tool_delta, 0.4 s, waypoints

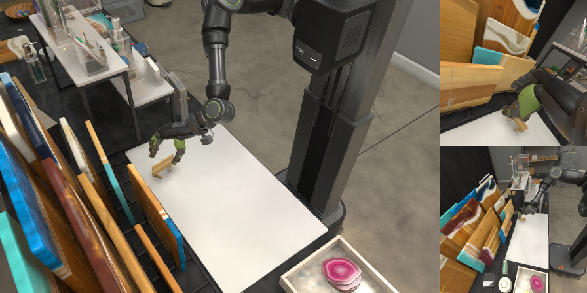R -152 786 708, -28 93 -24, -94 -21 28, 47, tips 16 18 113, 24 81 114, 7 82 114, -12 82 112, -28 83 97. Camera 961, 1 72 69, 100 -1 0

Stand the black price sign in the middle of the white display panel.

R417526557479512555501t500500500i500502500r500500500l499501500
